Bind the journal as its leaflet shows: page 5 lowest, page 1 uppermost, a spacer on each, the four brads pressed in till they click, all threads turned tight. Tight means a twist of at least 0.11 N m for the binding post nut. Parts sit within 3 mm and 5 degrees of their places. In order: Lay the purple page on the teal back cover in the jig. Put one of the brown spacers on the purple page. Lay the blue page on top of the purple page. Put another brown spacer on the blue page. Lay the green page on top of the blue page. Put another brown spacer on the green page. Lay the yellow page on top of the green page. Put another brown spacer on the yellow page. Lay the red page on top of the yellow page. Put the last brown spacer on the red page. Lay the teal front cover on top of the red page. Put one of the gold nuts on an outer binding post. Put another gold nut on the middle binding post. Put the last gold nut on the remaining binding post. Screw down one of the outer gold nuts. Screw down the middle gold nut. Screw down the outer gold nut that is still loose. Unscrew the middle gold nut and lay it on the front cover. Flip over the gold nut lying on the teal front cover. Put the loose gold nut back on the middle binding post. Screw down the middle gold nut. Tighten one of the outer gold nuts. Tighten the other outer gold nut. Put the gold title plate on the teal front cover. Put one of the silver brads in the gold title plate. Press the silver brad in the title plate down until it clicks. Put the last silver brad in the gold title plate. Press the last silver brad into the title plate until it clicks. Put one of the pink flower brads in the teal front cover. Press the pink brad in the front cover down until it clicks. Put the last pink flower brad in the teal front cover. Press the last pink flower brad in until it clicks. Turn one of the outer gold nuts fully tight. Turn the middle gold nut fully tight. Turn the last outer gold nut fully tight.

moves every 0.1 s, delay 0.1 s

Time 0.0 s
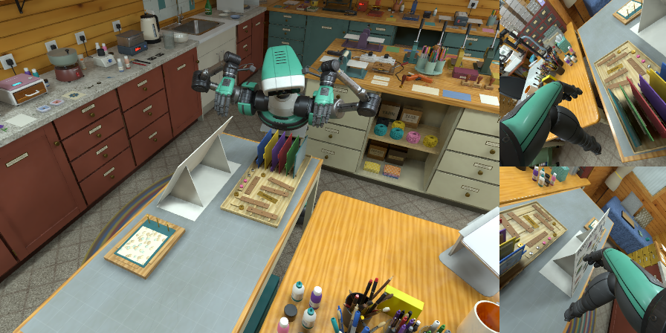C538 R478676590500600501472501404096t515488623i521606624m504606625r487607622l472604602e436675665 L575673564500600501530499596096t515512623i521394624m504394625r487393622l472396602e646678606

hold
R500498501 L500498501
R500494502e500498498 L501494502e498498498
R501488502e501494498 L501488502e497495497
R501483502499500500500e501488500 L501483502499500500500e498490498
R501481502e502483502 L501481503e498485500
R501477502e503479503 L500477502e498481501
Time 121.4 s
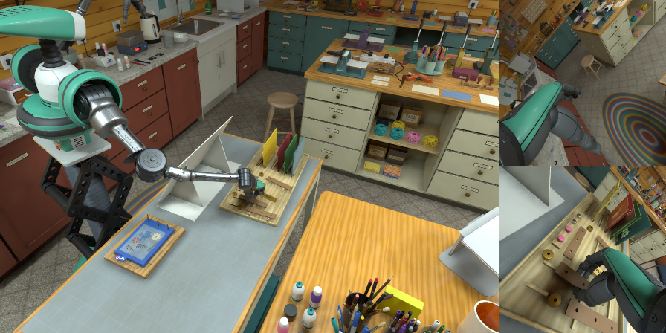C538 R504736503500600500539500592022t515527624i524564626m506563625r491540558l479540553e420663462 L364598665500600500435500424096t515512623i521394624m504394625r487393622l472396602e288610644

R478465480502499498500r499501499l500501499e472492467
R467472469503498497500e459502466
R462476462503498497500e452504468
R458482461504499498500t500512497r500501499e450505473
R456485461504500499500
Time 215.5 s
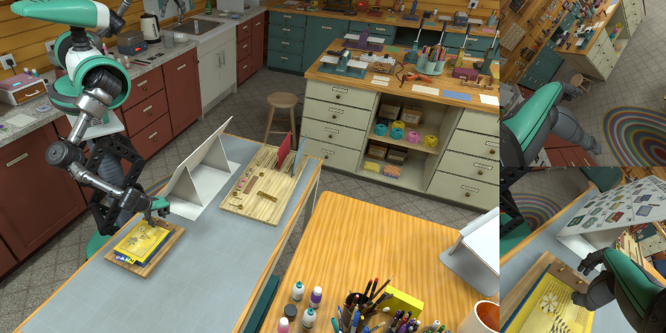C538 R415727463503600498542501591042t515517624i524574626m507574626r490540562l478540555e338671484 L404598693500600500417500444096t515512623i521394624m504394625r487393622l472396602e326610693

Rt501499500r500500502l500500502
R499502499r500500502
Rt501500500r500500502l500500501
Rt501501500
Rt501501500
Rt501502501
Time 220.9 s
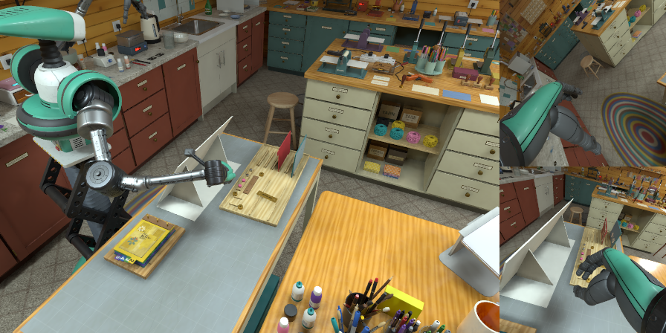C538 R471684472463588530554494584018t515530624i524563626m506563626r490540566l479539560e396657439 L365598663500600500434500425096t515512623i521394624m504394625r487393622l472396602e289610643

R544496535505514512500
R544497536504515511500e535483515
R543500537504515511500e533481516
R542501537503515510500e532479517
R540503535502515509500
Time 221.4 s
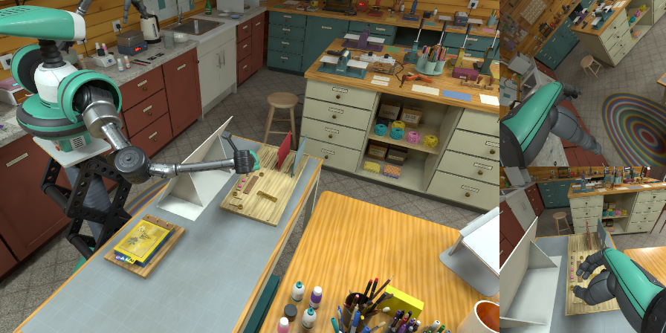C538 R492681491454575547573502568018t515530624i524563625m506564625r490540566l479539560e415650447 L365598663500600500434500425096t515512623i521394624m504394625r487393622l472396602e289610643

R537504534500514508500
R532505530500513506500
R529506527499512505500
R526507524499512504500
R527508527498513504500
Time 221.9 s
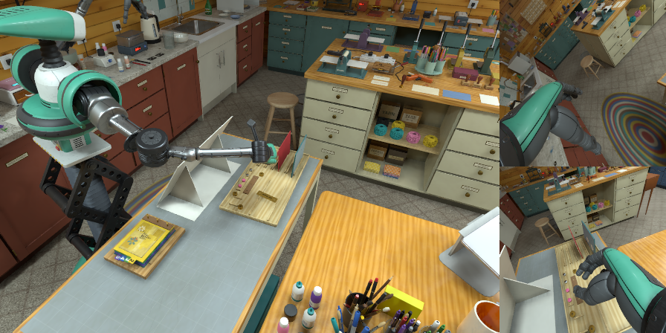C538 R508682506455568557584512552018t515530624i524563625m506564625r490540566l479539560e428641457 L365598664500600500434500425096t515512623i521394624m504394625r487393622l472396602e289610643

R530511534497515504500
R533511541495517504500
R531512543493519502500
R526513541491519500500
R521514538491518498500
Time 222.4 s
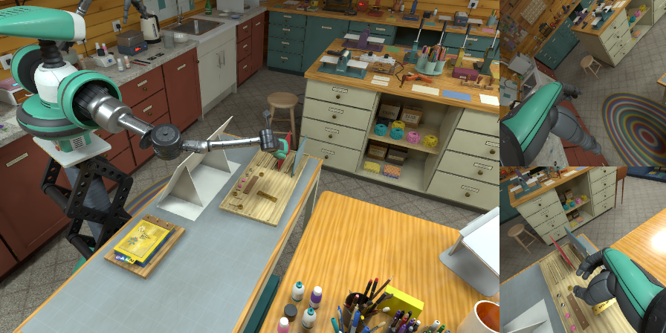C538 R524686525466569564594523525018t515530624i524563625m506564625r490540566l479539560e435645470 L365598663500600500434500425096t515512623i521394624m504394625r487393622l472396602e289610643

R517513535490518497500
R513514533490517495500
R509514531489517494500
R505514528489516493500
R503513526489516492500
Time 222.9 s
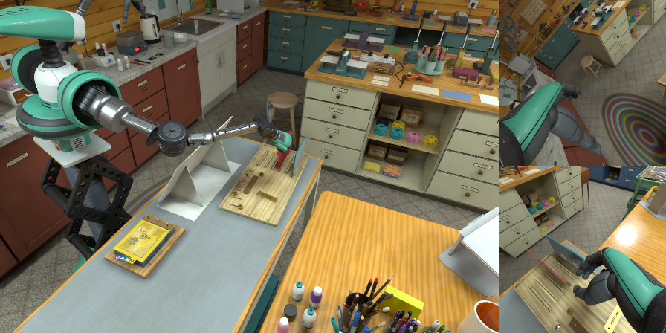C538 R533692541489581558598519493018t515530624i524563625m506564625r490540566l479539560e437647478 L365598663500600500434500425096t515512623i521394624m504394625r487393622l472396602e289610643

R501514524489515491500
R499514521489515490500
R498516520489514490500
R498514516491512491500
R499508509
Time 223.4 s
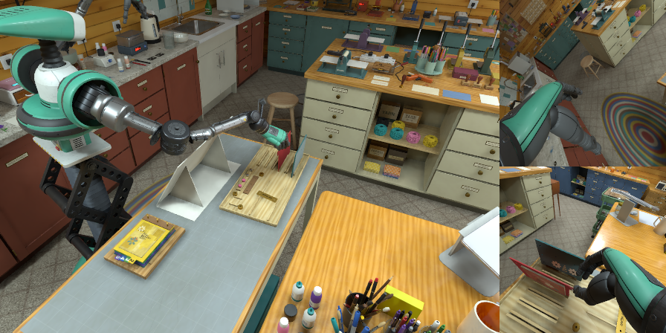C538 R534699552515590542594500466018t515530624i524563625m506564625r490540566l479539560e438651485 L365598663500600500434500425096t515512623i521394624m504394625r487393622l472396602e289610643

hold
hold
hold
hold
R502511506
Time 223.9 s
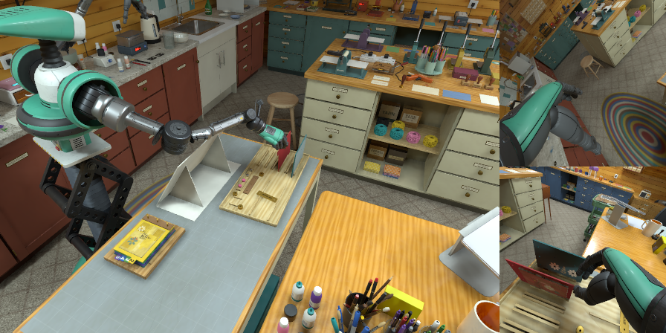C538 R533701554521590537592495461018t515530624i524563625m506564625r490540566l479539560e437652488 L365598663500600500434500425096t515512623i521394624m504394625r487393622l472396602e289610643

R504521511500499501500
R504524513
R505520509
R504518507
R503516506
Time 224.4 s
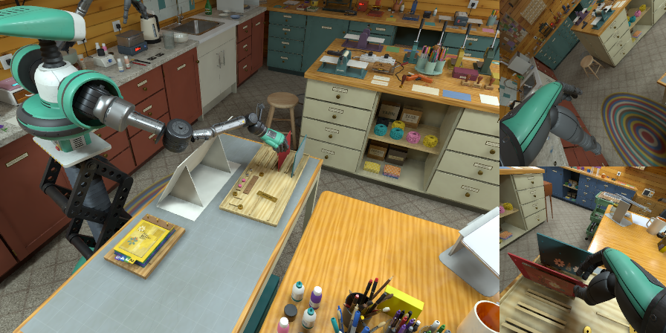C538 R535709559520591537592496462018t515530624i524563625m506564625r490540566l479539560e437655496 L365598664500600500434500425096t515512623i521394624m504394625r487393622l472396602e289610643

R502510504
hold
hold
Rt500503500i500497500m500497500
Rt500505500i500495500m500495500
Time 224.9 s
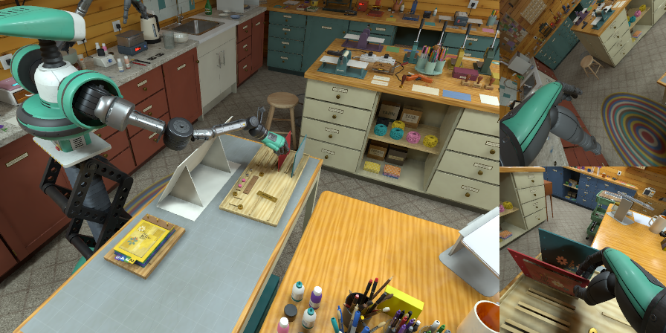C538 R536713560520591537592495462018t515530624i524563625m506564625r490540566l479539560e437656500 L365598664500600500434500425096t515512623i521394624m504394625r487393622l472396602e289610643

Rt500505500i500495500m500495500
Rt500505500i500495500m500495500
Rt500505500i500495500m500495500
Rt500505500i500495500m500495500
Rt499500500i500499500m500497500
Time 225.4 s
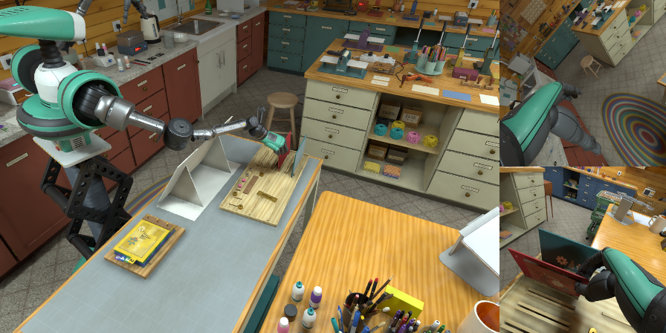C538 R536713560520591537592495462005t515536625i524556626m506557626r490540566l479539560e437657500 L365598663500600500434500425096t515512623i521394624m504394625r487393622l472396602e289610643

Rt502520492i498490496m499491495r500500498l500500499
Rt505539479i495481491m498483489r500500497l500500497
Rt508550465i494475485m498476483r500500497l501500497
Rt508548466i492476486m497477484r500500497
Rt507550465i490475486m496477485r500500497l501501497
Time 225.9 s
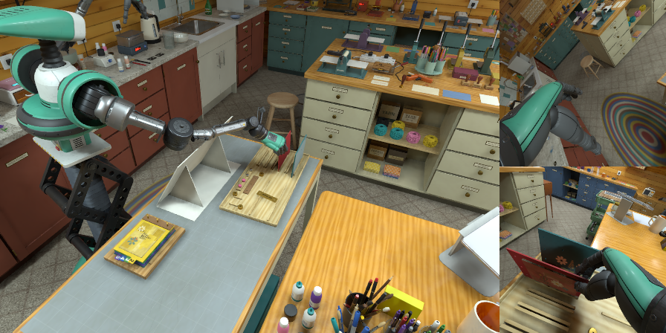C538 R536713560520591537592495461001t517538624i528553625m508554625r490540564l479539558e437657500 L365598663500600500434500425096t515512623i521394624m504394625r487393622l472396602e289610643

Rt508548466m497476485r500500497
Ri493473485m497475484r500500497l500500498
Rr500501497l500500498
hold
R500495500r500501498l500501498
R500483500
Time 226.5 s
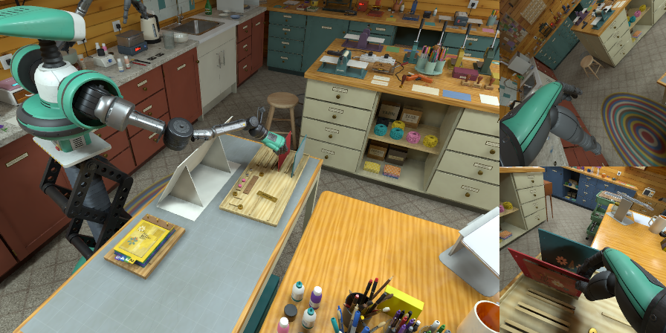C538 R536713560520591537592495461000t515539624i525554625m507554625r490541558l479540553e437657500 L365598663500600500434500425096t515512623i521394624m504394625r487393622l472396602e289610643

R500468500
R500456500r500501499l500501499
R500450500
R500448500
R500449500r499501499e506481493
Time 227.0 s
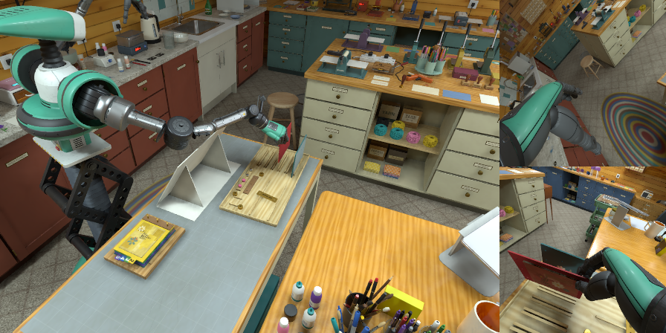C538 R536697560520591537592495461000t515539624i525554625m507554625r490542557l478541552e438652495 L365598663500600500434500425096t515512623i521394624m504394625r487393622l472396602e289610643

R500449501e506480496
R500460500
R499480501
R500496500
R500501500
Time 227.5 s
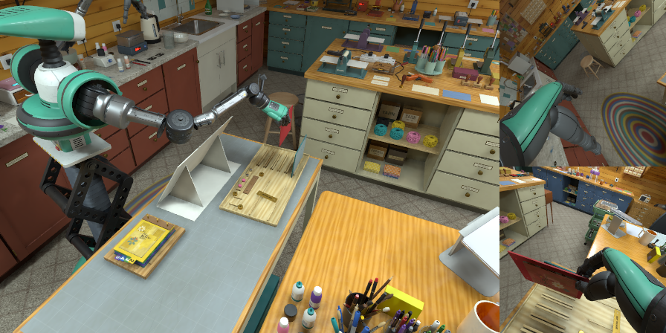C538 R536676560520591537592495462000t515539624i525554625m507554625r490542556l478542551e441645494 L365598663500600500434500425096t515512623i521394624m504394625r487393622l472396602e289610643

hold
hold
B494499497
B485497493
B472494488
B461492483
